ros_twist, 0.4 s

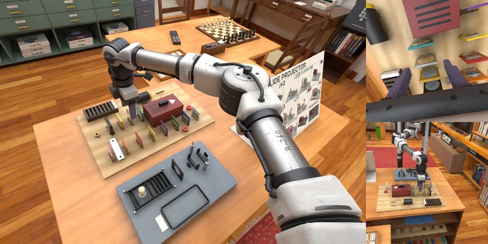R 881 58 83, -1 0 -100, -99 -14 1, 68. Base. Camera 374 137 578, 56 -36 -75, -45 -89 9

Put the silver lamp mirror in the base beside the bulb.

twist: {linear: {x: 0.006, y: -0.001, z: -0.022}, angular: {x: 0.00, y: -0.01, z: -0.01}}
gripper: {position: 0.068}
cmd_vel: {linear: {x: 0.000, y: 0.000}, angular: {z: 0.000}}
